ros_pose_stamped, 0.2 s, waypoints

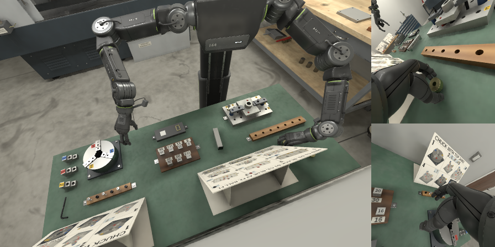R 463 -461 205, 0 0 -100, 94 -34 0, 65, tips 13 0 104, 20 78 105, 5 78 105, -8 34 56, -18 33 50. L 482 275 18, 0 0 -100, 25 97 0, 43, tips 12 -11 105, 20 -68 106, 6 -67 106, -8 -34 55, -18 -33 50. Base. Camera 842 -196 815, -56 -4 -83, 6 99 -8
right_pose: {position: {x: 0.4631, y: -0.4614, z: 0.2054}, orientation: {x: -0.819, y: -0.574, z: 0.001, w: 0.000}}
right_gripper: {position: 0.0653}
right_thumb: {thumb_x: 0.0127, thumb_y: 0.0005, thumb_z: 0.1044}
right_index: {index_x: 0.0196, index_y: 0.0785, index_z: 0.1051}
right_middle: {middle_x: 0.0052, middle_y: 0.0783, middle_z: 0.1051}
right_ring: {ring_x: -0.0084, ring_y: 0.0337, ring_z: 0.0557}
right_little: {little_x: -0.0180, little_y: 0.0325, little_z: 0.0501}
left_pose: {position: {x: 0.4820, y: 0.2752, z: 0.0176}, orientation: {x: -0.126, y: -0.992, z: 0.001, w: 0.001}}
left_gripper: {position: 0.0432}
left_thumb: {thumb_x: 0.0124, thumb_y: -0.0115, thumb_z: 0.1049}
left_index: {index_x: 0.0200, index_y: -0.0675, index_z: 0.1059}
left_middle: {middle_x: 0.0056, middle_y: -0.0670, middle_z: 0.1055}
left_ring: {ring_x: -0.0083, ring_y: -0.0340, ring_z: 0.0552}
left_little: {little_x: -0.0181, little_y: -0.0331, little_z: 0.0501}
base: {forward: 0.0000, left: 0.0000, turn_left: 0.000}

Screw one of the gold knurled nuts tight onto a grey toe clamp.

right_pose: {position: {x: 0.4632, y: -0.4619, z: 0.2051}, orientation: {x: -0.821, y: -0.571, z: 0.001, w: 0.001}}
right_gripper: {position: 0.0655}
right_thumb: {thumb_x: 0.0127, thumb_y: 0.0003, thumb_z: 0.1043}
right_middle: {middle_x: 0.0052, middle_y: 0.0785, middle_z: 0.1051}
right_ring: {ring_x: -0.0085, ring_y: 0.0345, ring_z: 0.0556}
right_little: {little_x: -0.0177, little_y: 0.0326, little_z: 0.0502}
left_pose: {position: {x: 0.4822, y: 0.2752, z: 0.0160}, orientation: {x: -0.130, y: -0.991, z: 0.001, w: 0.000}}
left_gripper: {position: 0.0282}
left_thumb: {thumb_x: 0.0125, thumb_y: -0.0188, thumb_z: 0.1050}
left_index: {index_x: 0.0201, index_y: -0.0577, index_z: 0.1059}
left_middle: {middle_x: 0.0056, middle_y: -0.0583, middle_z: 0.1055}
left_ring: {ring_x: -0.0083, ring_y: -0.0340, ring_z: 0.0553}
left_little: {little_x: -0.0178, little_y: -0.0323, little_z: 0.0495}
base: {forward: -0.0004, left: 0.0008, turn_left: 0.001}
